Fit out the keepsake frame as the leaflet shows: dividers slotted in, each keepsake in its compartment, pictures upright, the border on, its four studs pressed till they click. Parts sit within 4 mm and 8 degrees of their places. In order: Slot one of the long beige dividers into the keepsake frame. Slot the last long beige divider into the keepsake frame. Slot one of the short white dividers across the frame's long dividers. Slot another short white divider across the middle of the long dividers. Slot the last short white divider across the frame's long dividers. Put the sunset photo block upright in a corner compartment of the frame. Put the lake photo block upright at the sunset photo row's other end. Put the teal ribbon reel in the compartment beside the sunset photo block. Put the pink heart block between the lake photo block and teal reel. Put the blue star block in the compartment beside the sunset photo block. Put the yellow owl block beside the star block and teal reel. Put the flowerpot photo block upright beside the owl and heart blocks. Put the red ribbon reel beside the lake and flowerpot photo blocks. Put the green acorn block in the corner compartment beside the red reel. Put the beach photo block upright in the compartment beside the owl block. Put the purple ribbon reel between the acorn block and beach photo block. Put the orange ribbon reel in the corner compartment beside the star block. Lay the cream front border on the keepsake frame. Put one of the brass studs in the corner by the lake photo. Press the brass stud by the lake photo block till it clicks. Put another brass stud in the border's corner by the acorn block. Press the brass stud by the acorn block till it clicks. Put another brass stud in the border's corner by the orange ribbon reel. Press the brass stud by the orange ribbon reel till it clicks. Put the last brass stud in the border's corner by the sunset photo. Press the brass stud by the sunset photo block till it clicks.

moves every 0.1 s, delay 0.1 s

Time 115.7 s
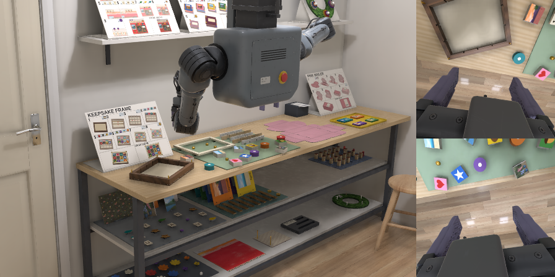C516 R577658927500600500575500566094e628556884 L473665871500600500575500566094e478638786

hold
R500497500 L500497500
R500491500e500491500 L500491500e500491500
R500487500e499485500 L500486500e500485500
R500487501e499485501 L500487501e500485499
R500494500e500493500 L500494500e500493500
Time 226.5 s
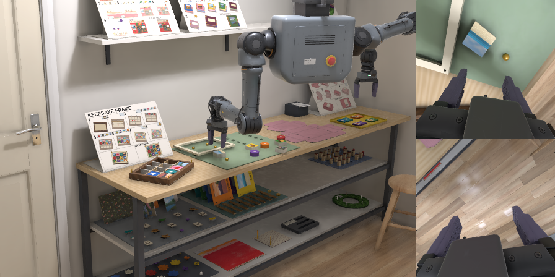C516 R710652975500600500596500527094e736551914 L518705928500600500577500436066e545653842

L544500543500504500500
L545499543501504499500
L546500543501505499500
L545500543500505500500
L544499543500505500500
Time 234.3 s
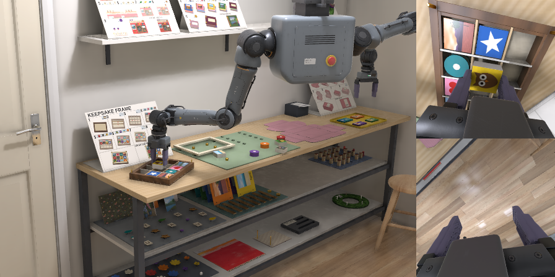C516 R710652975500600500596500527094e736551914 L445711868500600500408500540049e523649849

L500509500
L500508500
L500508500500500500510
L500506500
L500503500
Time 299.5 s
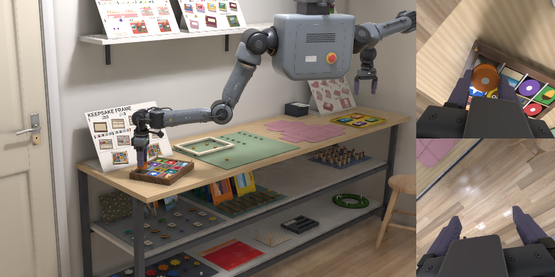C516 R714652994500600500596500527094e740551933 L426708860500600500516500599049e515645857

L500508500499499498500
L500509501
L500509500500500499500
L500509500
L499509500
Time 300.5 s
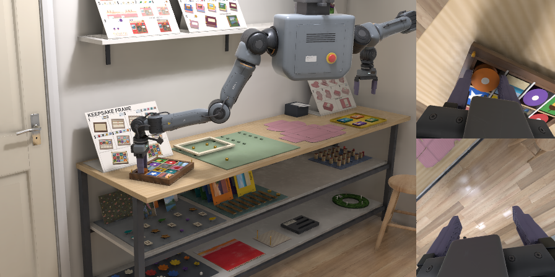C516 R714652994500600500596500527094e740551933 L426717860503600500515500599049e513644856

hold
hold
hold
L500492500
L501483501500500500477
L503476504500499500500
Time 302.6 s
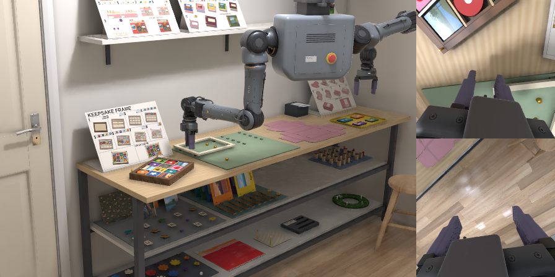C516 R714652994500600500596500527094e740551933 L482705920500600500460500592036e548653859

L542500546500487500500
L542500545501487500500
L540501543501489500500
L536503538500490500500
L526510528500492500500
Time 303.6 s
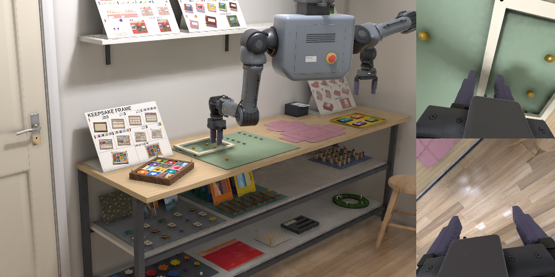C516 R714652994500600500596500527094e740551933 L513712953500600500433500574036e546652869

hold
hold
L500505500
L500510500
L500514500499500499500
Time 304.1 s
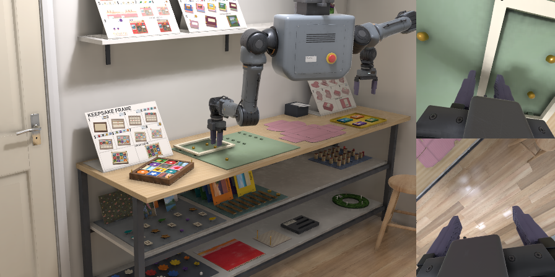C516 R714652994500600500596500527094e740551933 L513714953500600500433500575036e546652869

L499515500499500499464
L499511500
L500506500
hold
hold
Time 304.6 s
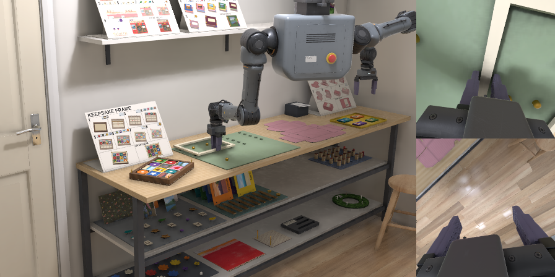C516 R714652994500600500596500527094e740551933 L513720953501600499433502575018e547652872

hold
L500492500
L500481499
L500470494
L501466485500499500500
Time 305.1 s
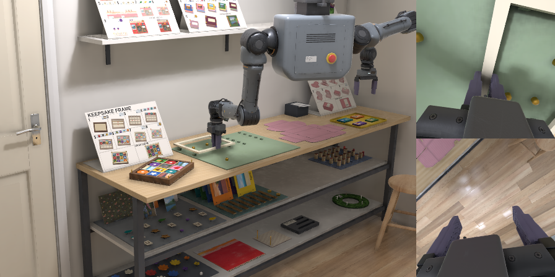C516 R714652994500600500596500527094e740551933 L513714953501600499433502575017e545652869

L501476468500496500500
L500489451500494500500
L497497440500493500500
L494500437500493500500e524495450
L489500438500493500500e529492457
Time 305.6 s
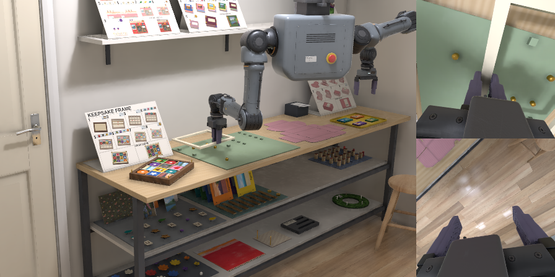C516 R714652994500600500596500527094e740551933 L513705932501600499428501569017e549652851

L484500439500492500500e531491467
L479500442500492501500e532492479
L474500444499492501500e531493492
L469500447499492501500e525496505
L464500449500492501500e513500513
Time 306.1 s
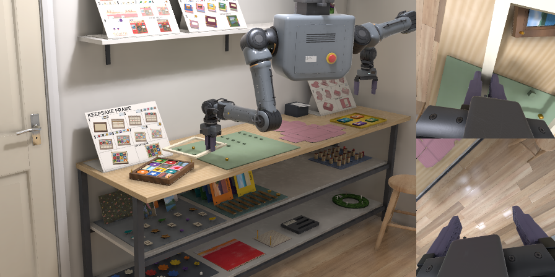C516 R714652994500600500596500527094e740551933 L501705896501600500417501557017e570648838

L460501452500493501500e497504516
L456500453499493500500
L453500458499492500500
L453501463500493501500
L464504474500495501500
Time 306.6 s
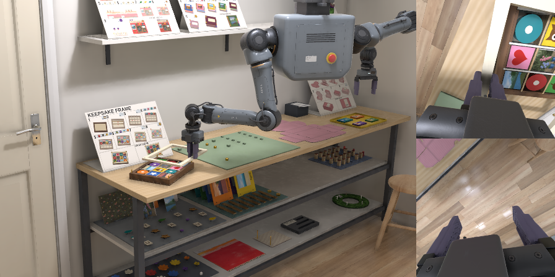C516 R714652994500600500596500527094e740551933 L478705871501600500410501544017e562651849

L476509485500497501500
L488511494
L496510500
L499506501
L500502501
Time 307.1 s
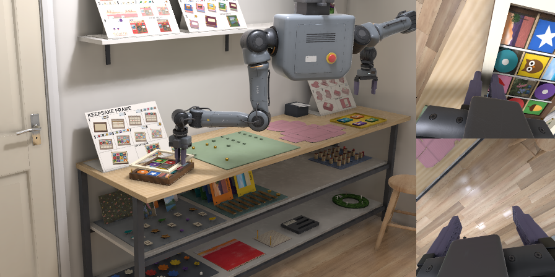C516 R714652994500600500596500527094e740551933 L470710865500600500409500541017e557652854

hold
hold
hold
L500502501
L500503501500499500500
L501504501
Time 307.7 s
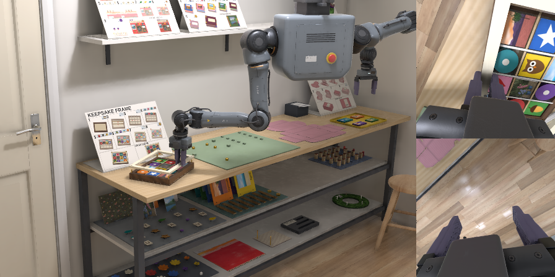C516 R714652994500600500596500527094e740551933 L470711865500600500409500540017e557652854

L500504500
L500504500
L500504501
L500504501
L500505501
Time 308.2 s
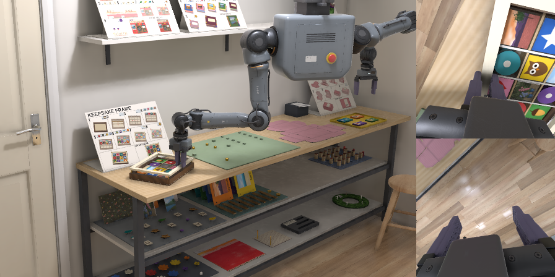C516 R714652994500600500596500527094e740551933 L470713865500600500408501540017e558652855

L500505501
L500505501
L500505501
L500504501
L500504500
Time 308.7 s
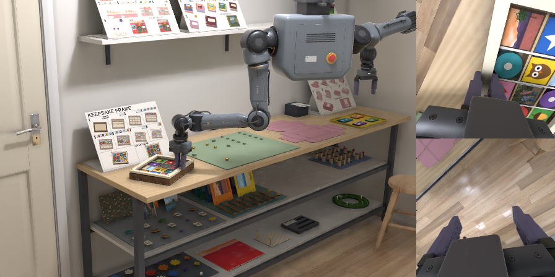C516 R714652994500600500596500527094e740551933 L470716865500600500408501540017e557652856

L501503500500500500512
L501503500
hold
hold
hold
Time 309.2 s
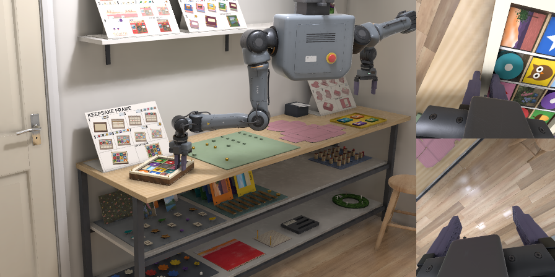C516 R714652994500600500596500527094e740551933 L470717865501600500408501540028e557652857

hold
hold
hold
L500492500
L500483501500500500503
L501476505500501500500
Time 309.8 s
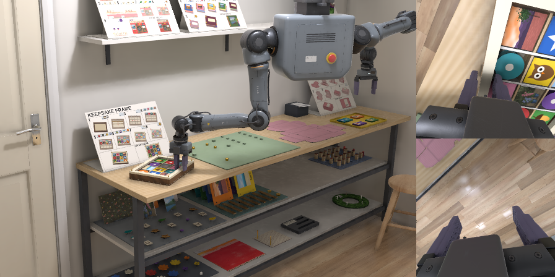C516 R714652994500600500596500527094e740551933 L470715865500600500408500540029e558652855

L505474511500503500500
L512481524500507500500
L520492536500510500500
L527498545500512500500
L532500549500514500500
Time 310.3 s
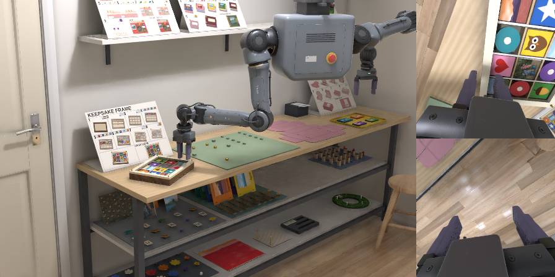C516 R714652994500600500596500527094e740551933 L475705875500600499413500549032e559651848

L536500549501515499500
L538500547501515499500
L540500544501515500500
L543500541500515500500
L546500538500515500500
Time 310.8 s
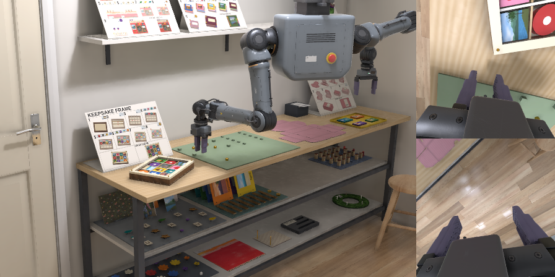C516 R714652994500600500596500527094e740551933 L495705901500600500429500571032e560650840

L547501536501515500500
L547505532501515500500
L544510527501513499500
L531517518501509499500
L518521511501505500500
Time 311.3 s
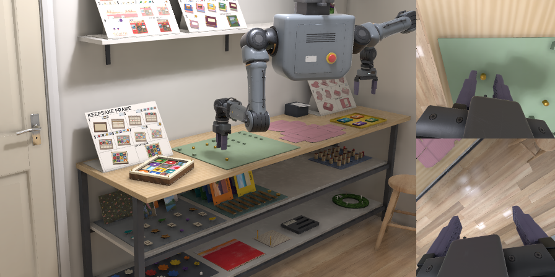C516 R714652994500600500596500527094e740551933 L523709920500600500453500588032e554650837

L508518505
L502512501
L500506500
hold
hold
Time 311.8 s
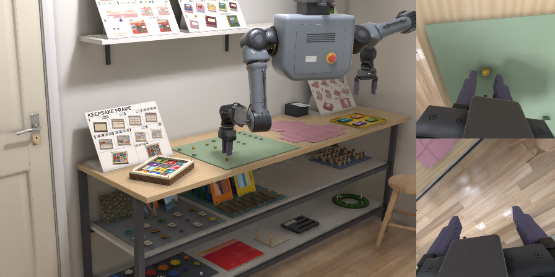C516 R714652994500600500596500527094e740551933 L526716922500600500455500589032e556650838

hold
hold
L500505500
L500510500
L501514500
L500515500500501500468
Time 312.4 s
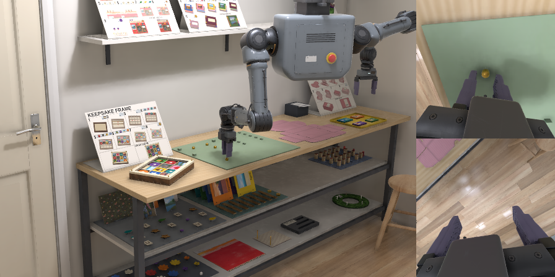C516 R714652994500600500596500527094e740551933 L526719922500600500455500589032e558650839

L500511500
L499506501500500500500
hold
L501501500
hold
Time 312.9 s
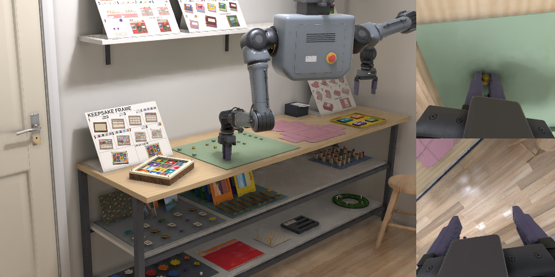C516 R714652994500600500596500527094e740551933 L526723922500600500456500590015e559650841

hold
L501493500
L500484499
L495472497
L489464493
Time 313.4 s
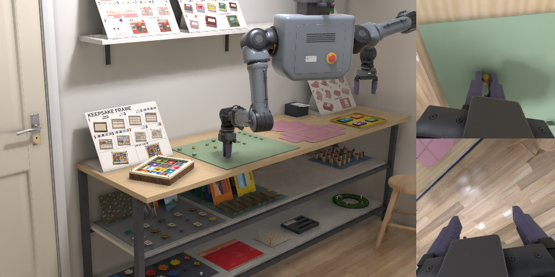C516 R714652994500600500596500527094e740551933 L526718922500600500455500590015e558650839

L478468485499501500500
L466478478499502500500
L456489472500503500500
L452497469500503500500
L450500467500503500500
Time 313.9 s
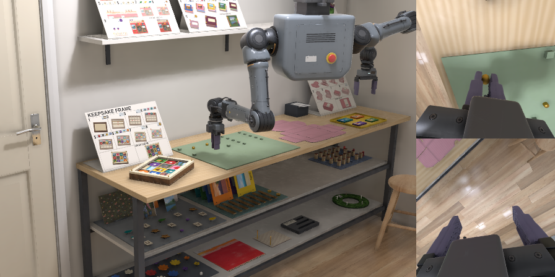C516 R714652994500600500596500527094e740551933 L506705909500600500459500591015e560649838

L450500467500503501500
L454500470499503501500
L460500475
L472500483500501500500
L485501490500501500500
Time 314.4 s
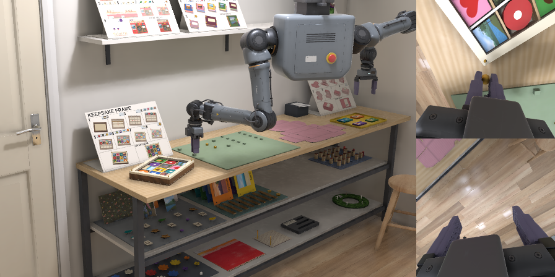C516 R714652994500600500596500527094e740551933 L483705894500600501463500593015e561651848

L495504496
L498505499
L499503500
hold
hold
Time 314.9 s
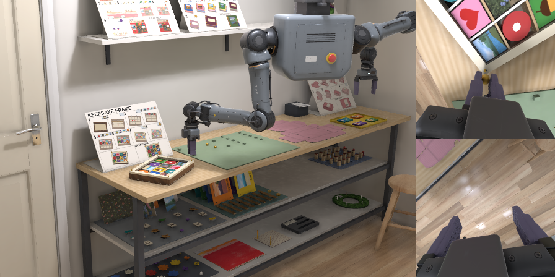C516 R714652994500600500596500527094e740551933 L482707893500600500464500593015e560651849

hold
L500501500
L500504499
L501505499
L501505500
L500505500
L499506500
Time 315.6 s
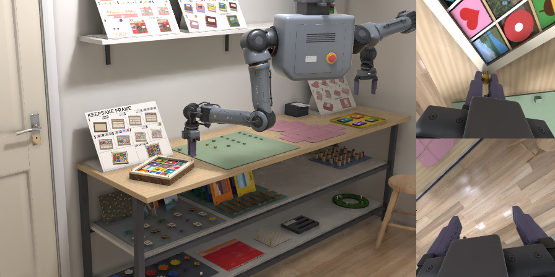C516 R714652994500600500596500527094e740551933 L482709893500600500463500593015e561651849

L500506500
L500505500
L500504500
L500504500
L500504500
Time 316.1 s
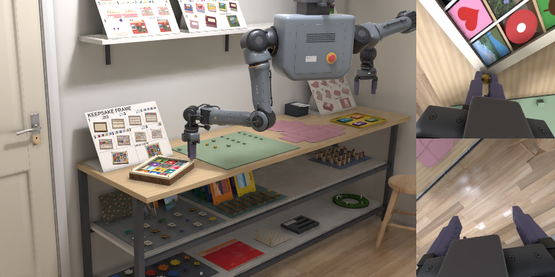C516 R714652994500600500596500527094e740551933 L482712893500600500463500593015e561651850

L500503500
L500502500
hold
hold
hold
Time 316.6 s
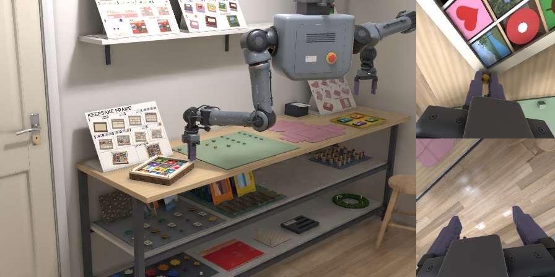C516 R714652994500600500596500527094e740551933 L482713893500600500463500593015e561651851

L500502500
L500503500500500500510
L500502500500500500507
hold
hold
L500500500
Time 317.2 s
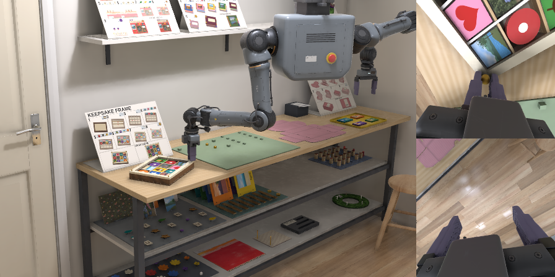C516 R714652994500600500596500527094e740551933 L482714893500600500464500593023e561651851

L500495500
L500490500
L500490500
L500492500
hold
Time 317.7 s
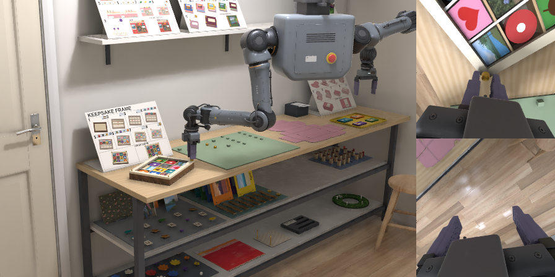C516 R714652994500600500596500527094e740551933 L482711893500600500463500593022e561651850

hold
L501500500500500500478
hold
L500500500
hold
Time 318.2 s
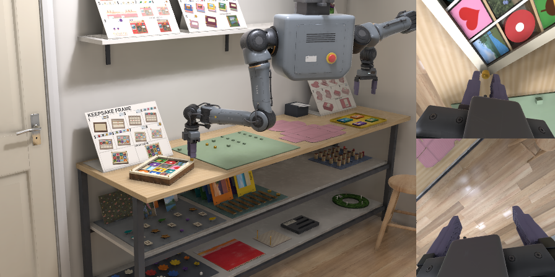C516 R714652994500600500596500527094e740551933 L482710893500600500463500593022e561651849

hold
hold
hold
L500503499
L501505498
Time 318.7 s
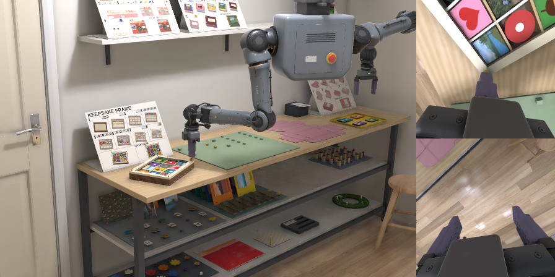C516 R714652994500600500596500527094e740551933 L482710893500600500463500593000e561651849

L501506498
L500506499
L500508500
L501510500
L500510500
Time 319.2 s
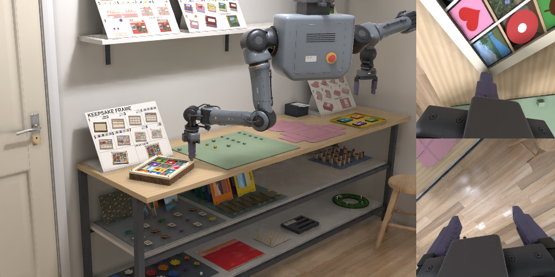C516 R714652994500600500596500527094e740551933 L482712892500600500464500593000e562651850

L500509500
L500504500
L501498500
L500497500
hold
hold
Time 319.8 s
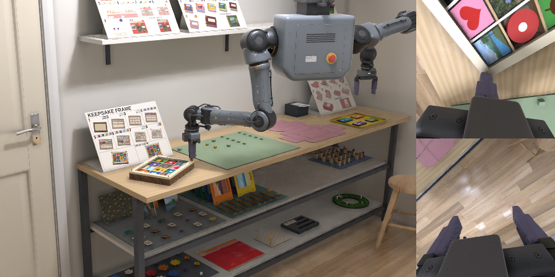C516 R714652994500600500596500527094e740551933 L482711892500600500463500593000e561651850

hold
L500492500500500500532
L501485503
L503487513
L505492525500499500500
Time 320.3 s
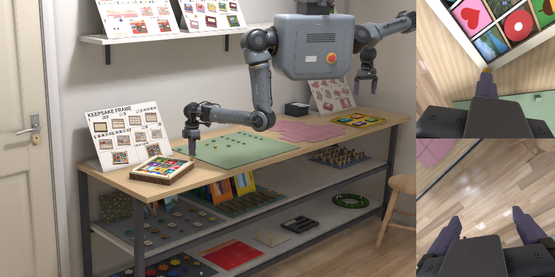C516 R714652994500600500596500527094e740551933 L483706895500600500463500593000e560651848

L508496542
L511499555500498500500
L513500562
L513500563500498500500
L513499563
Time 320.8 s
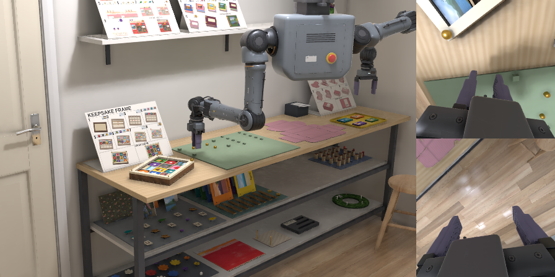C516 R714652994500600500596500527094e740551933 L488706921500600500461500592032e549652852

L513499564500498500500
L513500564
L512500563501499500500
L513499563501498499500
L513500563
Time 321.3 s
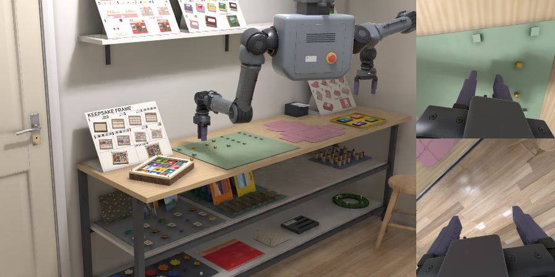C516 R714652994500600500596500527094e740551933 L496706959500600499457501590032e537649880

L513503561501498500500
L511508554e498479547
L508516539
L505522524
L503520511
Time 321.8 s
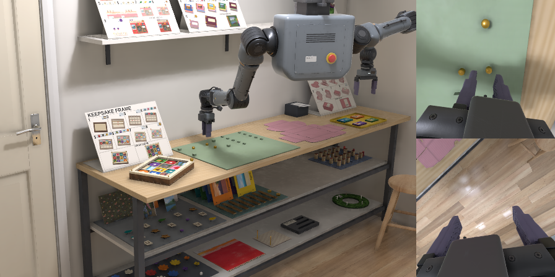C516 R714652994500600500596500527094e740551933 L501712984500600499456501590032e536638904

L502513503
L500507499
hold
hold
L500500500500499500500
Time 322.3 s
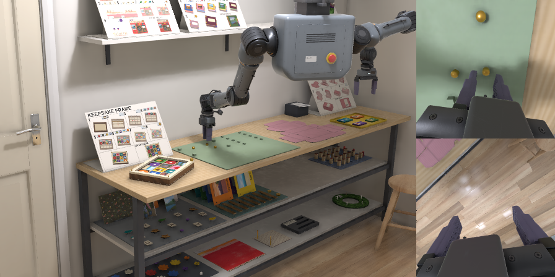C516 R714652994500600500596500527094e740551933 L501716985500600500456500590032e536637906

hold
hold
L500505500
L500510500
L500514500
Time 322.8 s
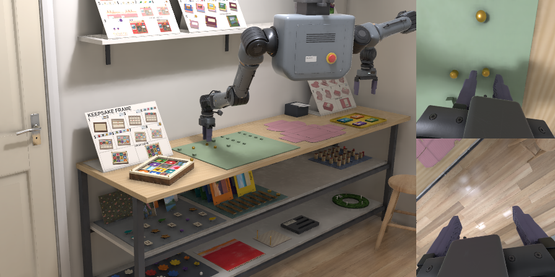C516 R714652994500600500596500527094e740551933 L502718985500600499455500589032e536636907

L499516501500500500468
L499512501
L500506500
hold
hold
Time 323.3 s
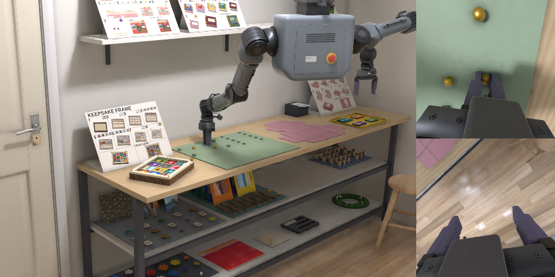C516 R714652994500600500596500527094e740551933 L501723985500600499455500589015e535634909

hold
L500492500
L499483499
L496471496
L491463489
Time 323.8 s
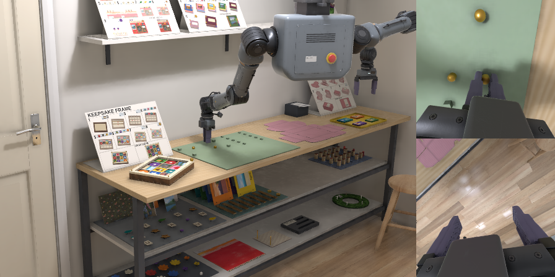C516 R714652994500600500596500527094e740551933 L501715984500600500455500589015e536637905

L481468478500501500500
L472480466
L464491457499501500500
L461497454499502500500
L459500453500502500500
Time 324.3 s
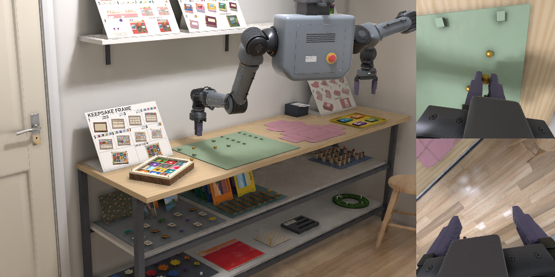C516 R714652994500600500596500527094e741551933 L485705966500600500457500590015e532645890

L460501452500502500500
L460501452
L460500453499501500500
L459500453499502500500
L460500453
